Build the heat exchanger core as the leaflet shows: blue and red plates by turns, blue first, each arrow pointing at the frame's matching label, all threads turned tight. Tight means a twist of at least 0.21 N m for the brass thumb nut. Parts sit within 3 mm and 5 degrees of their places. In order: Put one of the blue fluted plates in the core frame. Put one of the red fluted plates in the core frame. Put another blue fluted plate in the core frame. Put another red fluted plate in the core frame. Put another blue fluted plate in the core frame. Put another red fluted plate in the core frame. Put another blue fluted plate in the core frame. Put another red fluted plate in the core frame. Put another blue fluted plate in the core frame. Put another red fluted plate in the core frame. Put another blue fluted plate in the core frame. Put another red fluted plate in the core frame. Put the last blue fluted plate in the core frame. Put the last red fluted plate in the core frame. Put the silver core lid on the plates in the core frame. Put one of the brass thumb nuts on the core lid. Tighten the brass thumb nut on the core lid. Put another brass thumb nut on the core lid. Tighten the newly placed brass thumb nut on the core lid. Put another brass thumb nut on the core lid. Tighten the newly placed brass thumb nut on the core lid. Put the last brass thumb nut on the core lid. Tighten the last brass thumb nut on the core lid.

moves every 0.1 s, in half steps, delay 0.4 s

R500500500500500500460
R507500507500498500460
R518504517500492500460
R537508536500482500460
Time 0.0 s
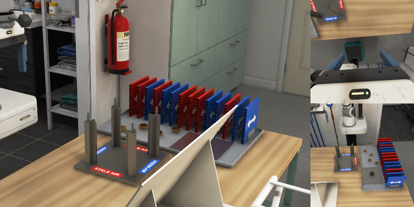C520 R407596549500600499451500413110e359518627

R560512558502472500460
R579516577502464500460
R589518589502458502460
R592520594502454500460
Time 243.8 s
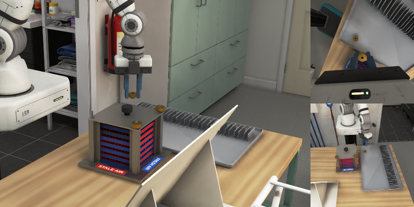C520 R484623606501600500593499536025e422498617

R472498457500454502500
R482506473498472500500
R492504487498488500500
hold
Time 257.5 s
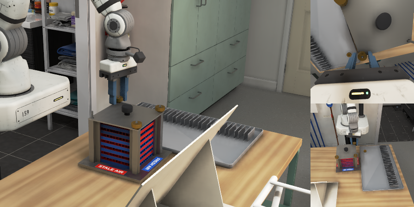C520 R476626589500600499462500407035e419498610

R500500500500384500500
R500498500500384500500
R500498500500382500500
R500500500500382500500
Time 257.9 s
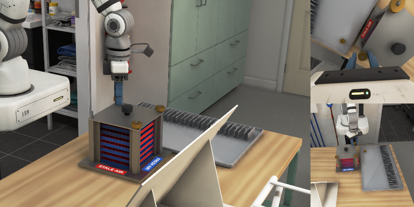C520 R476626589500600500534500406035e419498610

R500500500502384500500
R500500500502384500500
R500500500500382500500
R498500500500382500500
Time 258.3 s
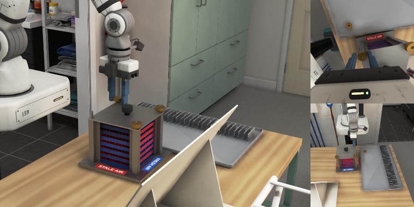C520 R476626589500600499596500472035e419498611

R500498500500384500500
R500498500502392500500
R500500500502428500500
hold
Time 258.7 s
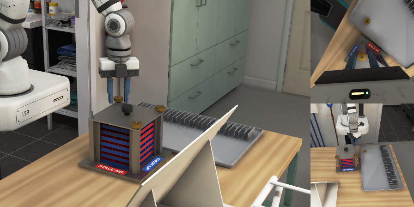C520 R476626589500600499590500543035e419498611

hold
hold
R500500500500504500487
R500500500500514500500
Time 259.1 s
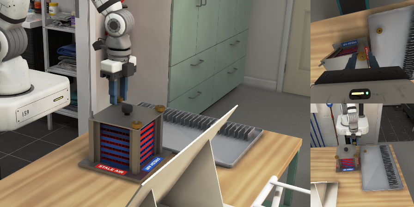C520 R476626589500600500556500583035e419498610

R500500500498552500500
R500500502498592500500
R500500502498614500500
R500500502500618500493
R500500502500618500504
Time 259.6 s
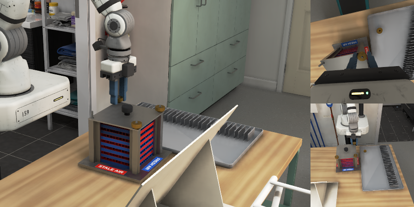C520 R476626589500600500568500573027e419498610

R500500502500618500500
R500500502498618500500
R500500502498618500500
R500500502500616500500
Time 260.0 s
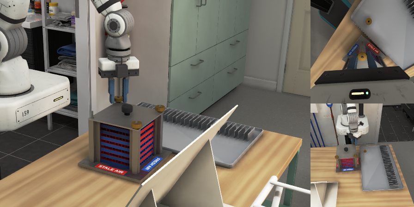C520 R476626589500600500599500510027e419498610

R500500502500616500500
R500500502500618500500
R500500502500618500500
R500500502498616500500
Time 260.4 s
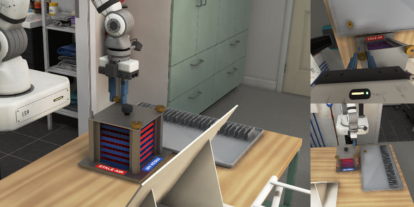C520 R476626589500600500567500425027e419498610

R500500502498616500500
R500500502498618500500
R500500502500618500500
R500500502500618500500
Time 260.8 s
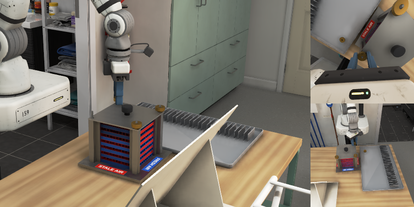C520 R476626589500600500500500400027e419498610

R500500502500618500500
R500500502498616500500
R500500502498616500500
R500500502500618500500
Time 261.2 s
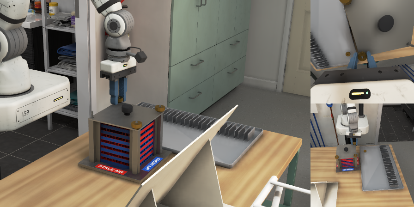C520 R476626589500600500426500433027e419498610

R500500502500618500500
R500500502500618500500
R500500502498616500500
R500500502498616500500
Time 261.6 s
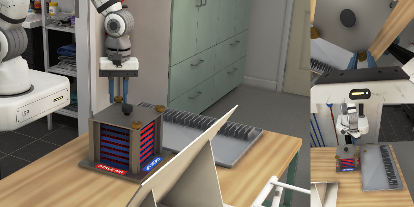C520 R476626589500600499401500510027e419498610

R500500502498610500510
R500500502500568500508
R500498502500514500500
R500498500500452500500
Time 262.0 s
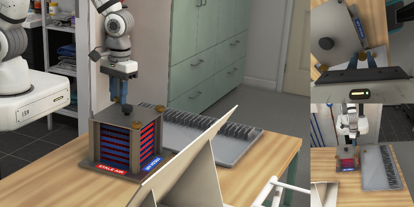C520 R476626589500600499441500581027e419498610

R500500498500408498500
R500500500502388500500
R500500500502384500500
R500500500500382500500
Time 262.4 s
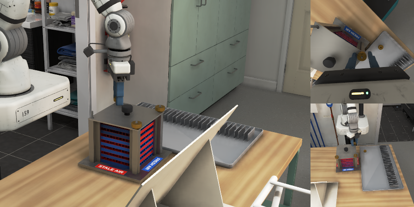C520 R476626590500600500464500593035e419498611

R498500500500382500500
R500498500500382500500
R500498500502384500500
R500500500502384500500
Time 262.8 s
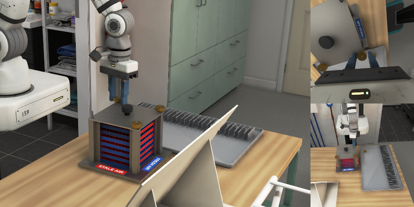C520 R476626589500600500412500548035e419498610

R500500500502382500500
R500500500500382500500
R500500500500384500500
R500500500500384500500
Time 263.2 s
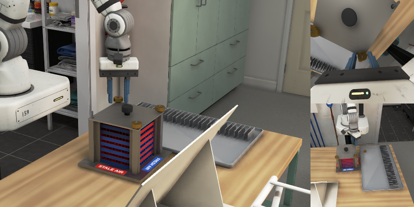C520 R476626589500600500410500457035e419498610

R500500500502382500500
R500500500502382500500
R500500500500384500500
R500500500500384500500
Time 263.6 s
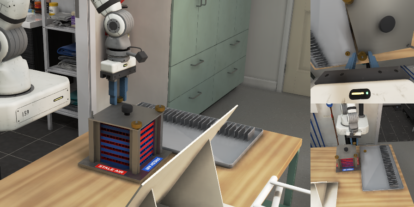C520 R476626589500600500462500408035e419498610

R500498500500382500500
R500498500500382500500
R500500500500382500500
R500500500500384500500
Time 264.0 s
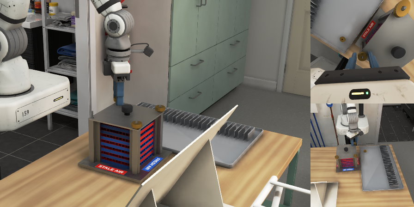C520 R476626589500600500552500415035e419498610

R500500500502384500500
R498500500502382500500
R498500500500382500500
R500500500500384500500
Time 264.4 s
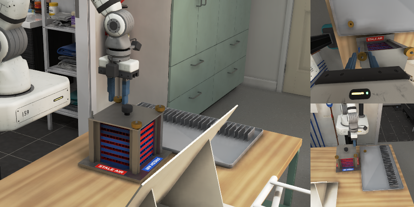C520 R476626589500600499596500472035e419498610

R500498500500392500500
R500500500500430500500
R500500500500472500500
hold
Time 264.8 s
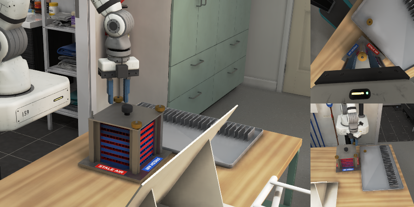C520 R476626589500600499585500553035e419498610

hold
R500500500500504500487
R500500500500514500500
R500500500500552500500
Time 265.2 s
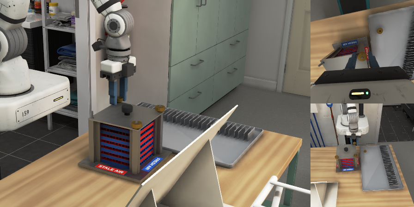C520 R476626589500600499556501583035e419498611

R500500500500592500500
R500500502500612500500
R500500502500618500500
R500500502498618500494
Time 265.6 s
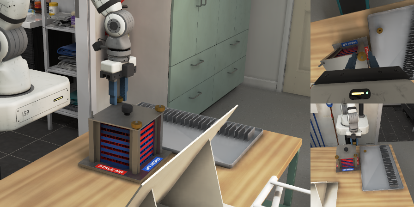C520 R476626589500600499569501573027e419498610

R500500502498618500500
R500500502500618500500
R500500502500618500500
R500500502500616500500
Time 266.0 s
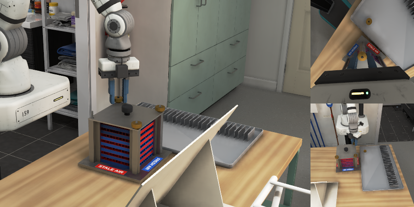C520 R476626589500600500599500510027e419498610

R500500502500616500500
R500500500500618500500
R498500500500618500500
R498500502498618500500
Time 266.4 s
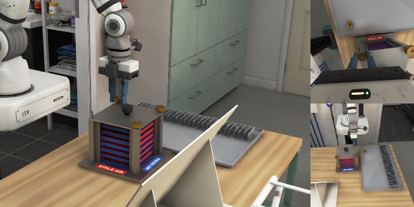C520 R476627589500600500567500426026e419498610

R498500502498618500500
R500498502500616500500
R500498502500616500500
R500498502500618500500
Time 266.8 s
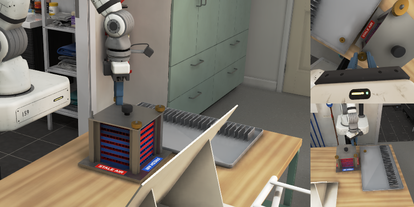C520 R476627589500600500500500400026e419498610

R500498500500618500500
R500500500500618500500
R500500500498618500500
R500500500498618500500
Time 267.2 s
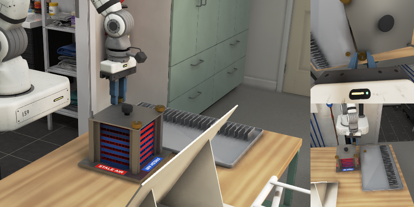C520 R476627589500600500426500433026e419498610

R500500500498616500500
R500500500500616500500
R498500500500618500500
R498500500498618500500
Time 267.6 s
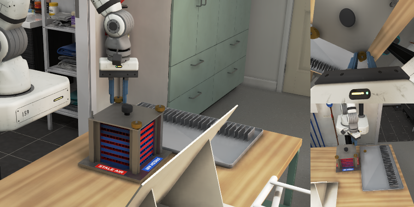C520 R476627589500600500401500511026e419498610

R498500500498610500510
R498500500500566500500
R498500500500514500500
R498500500500454500500
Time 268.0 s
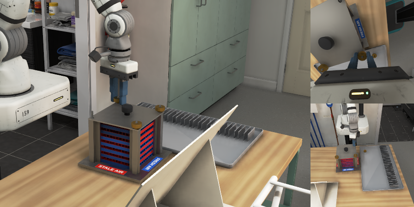C520 R477627589500600500441500581025e419498610

R500500500500408500500
R500500500500386500500
R500500502500382500500
R500500500502384500500
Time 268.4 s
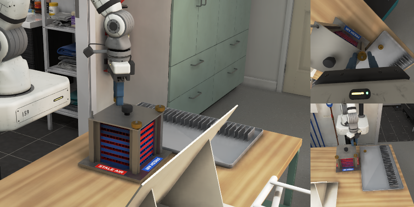C520 R476627589500600500465500594036e419498610

R500500500502384500500
R502500500500382500500
R500500502500382500500
R500500502500382500500
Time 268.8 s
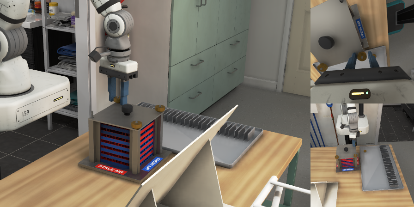C520 R476627589500600499412500547035e419498610

R500500500502384500500
R500500500502384500500
R500500498500382500500
R500500498500382500500
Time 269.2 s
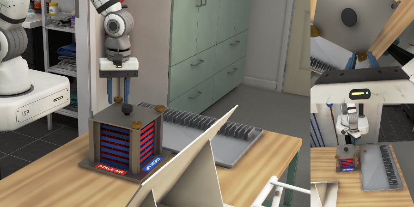C520 R476627590500600500406500466035e419498611

R500500500500382500500
R502500500500384500500
R500500500500384500500
R500500500500382500500
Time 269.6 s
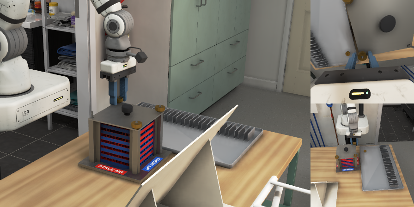C520 R476627589500600500462500407036e419498610

R500500500500382500500
R500500500500382500500
R500500500502384502500
R500500500502384502500
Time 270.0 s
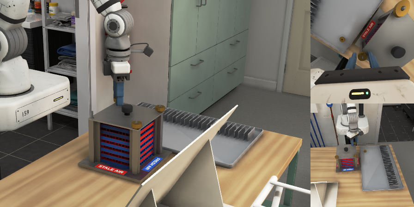C520 R476627589500600500543499410035e419498610

R500500500500384500500
R498500502500382498500
R498500502502382500500
R500500500502382500500
